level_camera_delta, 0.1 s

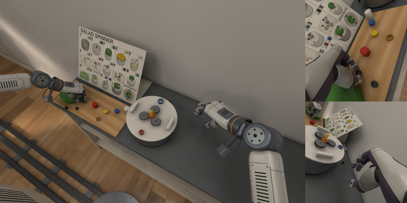R 177 555 289, -18 94 30, -48 -35 81, 27, tips 15 26 124, 24 68 126, 6 68 125, -9 40 66, -21 39 60. L -392 714 490, 0 100 -1, -93 0 -36, 3, tips 15 -33 124, 16 -59 125, 6 -44 68, -10 -40 59, -21 -40 54. Base. Camera 753, -2 83 55, 100 2 0

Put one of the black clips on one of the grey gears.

R500500500500500500499t500499500i500500500m500500500r500500500l500500500 L530468491500500500497t501488496i502511496m500500497r500500499l500499498 B500500500
